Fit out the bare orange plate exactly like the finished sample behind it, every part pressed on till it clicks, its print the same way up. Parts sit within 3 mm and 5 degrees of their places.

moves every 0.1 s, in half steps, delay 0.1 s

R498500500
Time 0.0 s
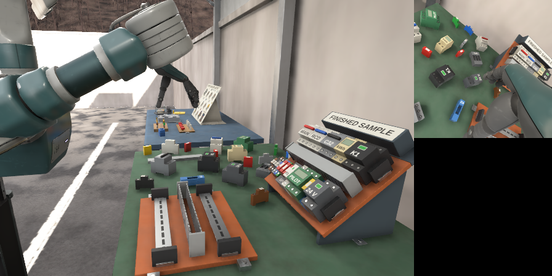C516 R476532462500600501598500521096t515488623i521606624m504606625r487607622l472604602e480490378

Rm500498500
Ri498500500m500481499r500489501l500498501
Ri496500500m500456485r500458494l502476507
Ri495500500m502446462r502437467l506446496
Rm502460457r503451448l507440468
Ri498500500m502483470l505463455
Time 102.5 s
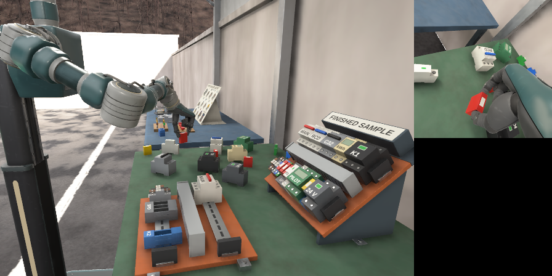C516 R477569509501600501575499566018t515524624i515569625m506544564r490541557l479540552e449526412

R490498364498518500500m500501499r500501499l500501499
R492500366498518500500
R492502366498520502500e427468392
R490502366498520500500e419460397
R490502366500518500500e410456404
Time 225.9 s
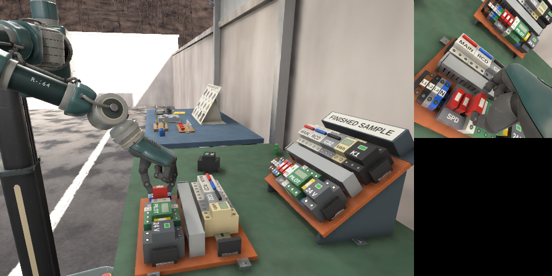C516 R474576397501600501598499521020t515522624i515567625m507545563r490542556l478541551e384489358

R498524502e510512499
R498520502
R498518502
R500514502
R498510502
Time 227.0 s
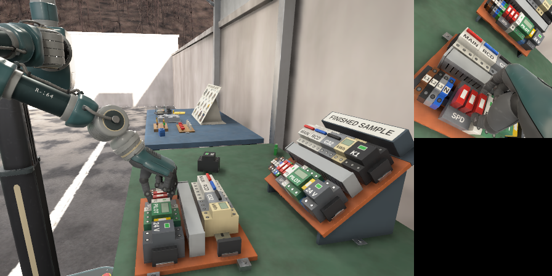C516 R475581398501600502598498521020t514521624i515566625m507545563r489543556l478542551e387492358

R498486502t502518496i502485496
hold
R498494502
hold
hold
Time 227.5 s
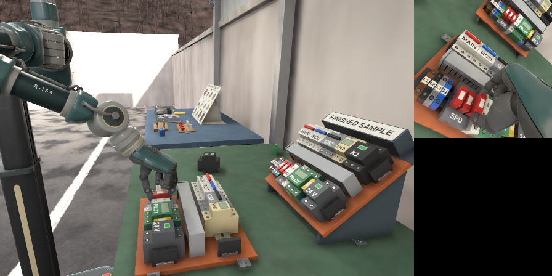C516 R475579398501600502598498521020t514521624i515567625m507545563r489543556l478542551e386491358

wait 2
R498506502500502500500
R498512504t503517496i502484495
R498514504498502498500
R498514502
R498510502500500500500
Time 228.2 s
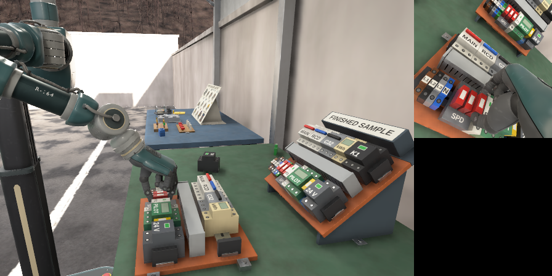C516 R475581398502600501598498520020t514521624i515566625m507545563r489543556l478542551e386492358

hold
hold
hold
R498504500t503530491i505473490m500499501l501499501
R498506500t505545481i508460479r500500501
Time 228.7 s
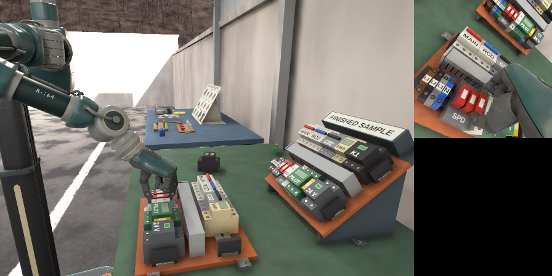C516 R474582398502600501598498520020t515521624i515566625m507545563r489543556l478542551e387492358

R498512500t506548477i508456474
R498518500498500502500t506548477i507455474r500500499
R498524498498498502500m500501499
R498528498i509453473l500501499
R498534496
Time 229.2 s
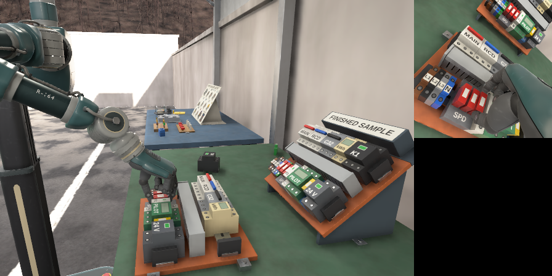C516 R474583398502600501598498521017t514524623i515568625m507545563r490543556l478541552e388493358

R500536496498500504500
hold
hold
R500516500500500502500
R500506500
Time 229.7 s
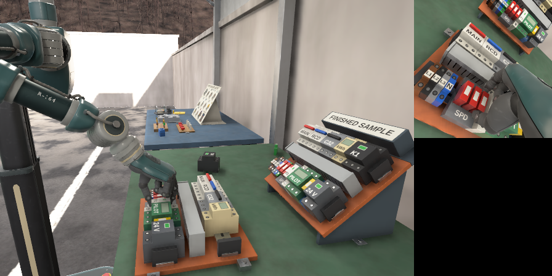C516 R474584397501600501598499521017t514525623i515569624m507545563r490543556l478542551e389493358

R502504502
hold
Ri509453475
hold
Rt505536486i507462484
R500504502t501513497i502486497
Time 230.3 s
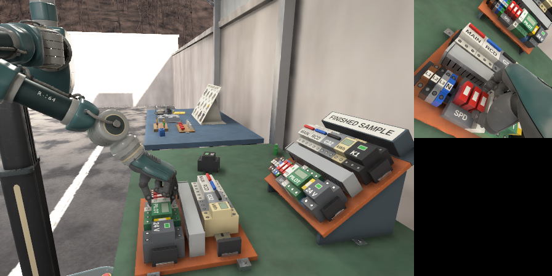C516 R474584397501600501598499521017t515525623i515569624m507545563r490543556l478542551e388492358

R500500502500500500500t500499500i500501500
R498500502i500502500
Rt500500499i500502500
R498498502t500499500i500502500
R498494502t500495500i500506500m500499502r500499501l500499501e494504501
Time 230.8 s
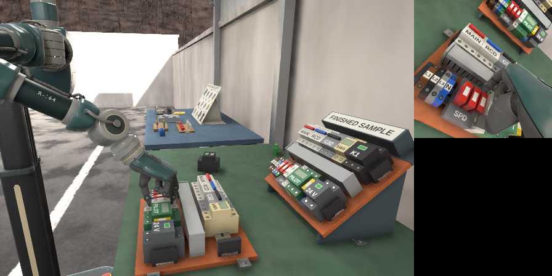C516 R474584397501600501598499521022t514521623i515571624m507545563r490543556l478542551e388492358

R498480502t501487500i500513500m500499505r500497503l501497503e490496499
R501464506t501490501i500510501m500499506r500498506l501498506
R508456515500496500500t500495501i500505501m500500506r500499504l501499504
R522454530500490500500i500500501m499500506r500500503
R540468552500484500500t500501500i500499500m499499505r500500502l500500502
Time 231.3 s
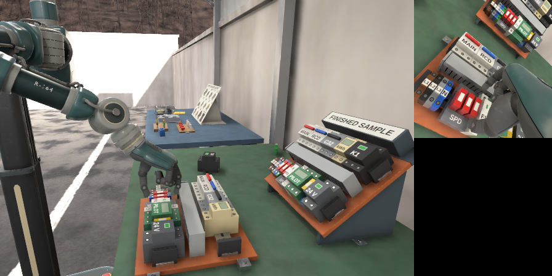C516 R475576399501600501597499523038t515510624i515583625m507544570r490540561l478540556e386490358

R555482570500476500500t500501500
R564492579498474500500r500500502
R561494577498474500500r500500502l501500502
R548494563500480500500r500500502
R531496541500486498500r500500502
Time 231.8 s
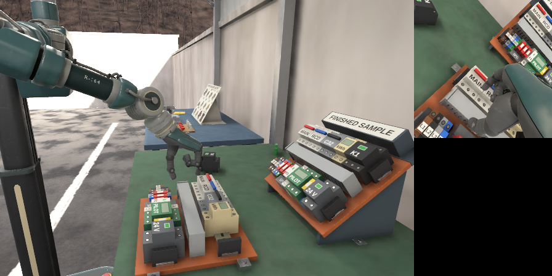C516 R490572417500600501590499543036t515511624i515582625m506543574r490540564l479539558e405490360

R512498519
R501498508
hold
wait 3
R496498500
R496498498
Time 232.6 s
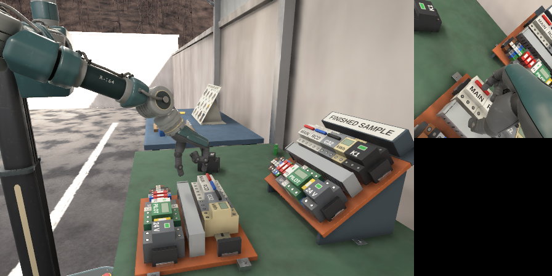C516 R493572420501600500589499547036t515511624i515582625m506543574r490540566l479540559e411491361

hold
hold
hold
B501498503
B505494513
B510487527
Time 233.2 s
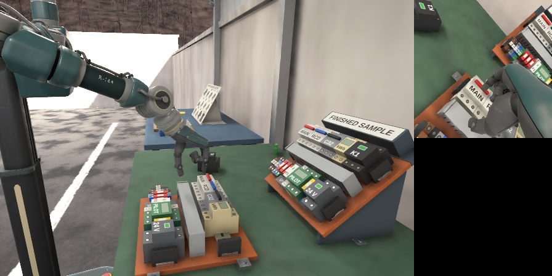C516 R493572420501600500588499547036t515511624i515582625m506543574r490540566l479540559e411491361

B516480541
B521474553
B525470563
B528468571
B530466576
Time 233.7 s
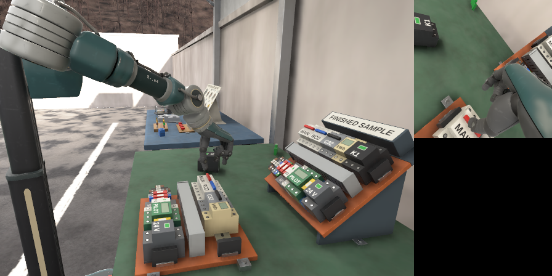C516 R512572435501600501580499560036t515511624i515582625m506543574r490540566l479540559e440491364

B531465577
B530465576
B529467572
B526470566
B522474556
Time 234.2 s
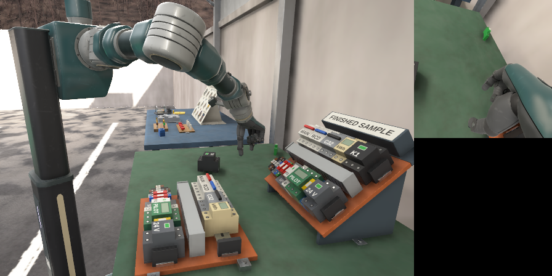C516 R539572469501600501561499579036t515511624i515582625m506543574r490540566l479540559e490491382

B517480545
B512486532
B507492518
R494498499
hold
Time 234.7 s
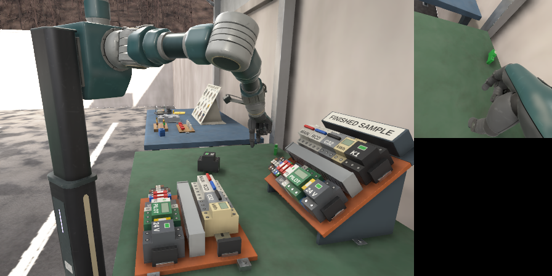C516 R550572491501600501548499588036t515511624i515582625m506543574r490540566l479540559e513491397

hold
hold
hold
hold
hold
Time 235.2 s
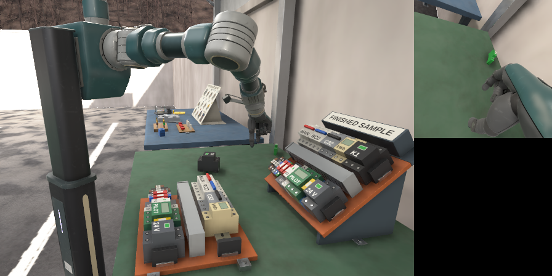C516 R549572491501600501548499588036t515511624i515582625m506543574r490540566l479540559e513491397

hold
R508502517500498500500
R525508537
R544514565500496500500
R556518584500494500500
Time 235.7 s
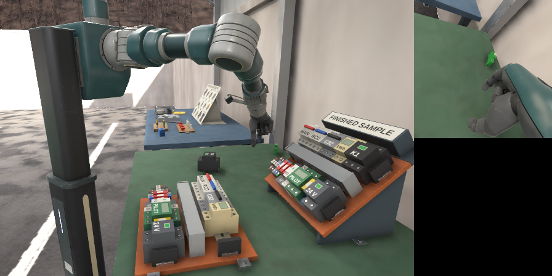C516 R552573494500600501547499588036t515511624i515582625m506543574r490540566l479540559e516492401

R566520597500492498500
R568520601500492498500
R568518601500492498500e542516614
R568518599502492498500
R566516597502494498500
